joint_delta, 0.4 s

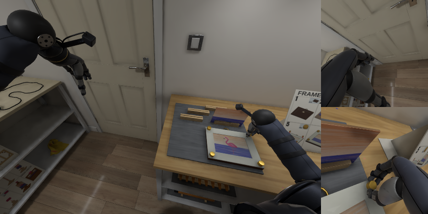R joints -17 49 27 110 18 -94 69, 369 -599 45, 1 0 -100, 24 -97 0, 13, tips 14 31 124, 24 60 125, 6 60 125, -10 42 56, -22 41 51. L joints 92 32 -63 93 61 -97 52, 611 141 341, 0 0 -100, -100 0 0, 96, tips 15 12 123, 21 -106 124, 4 -106 125, -13 -107 122, -28 -104 102. Torso joints 668. Base. Camera 132 -24 586, 72 -21 -67, -28 -96 0

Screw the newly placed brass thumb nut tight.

R503503496497500493501499t500499500i500501500m500501500r500500500l500500500 L500501500501500500500500 B500500500
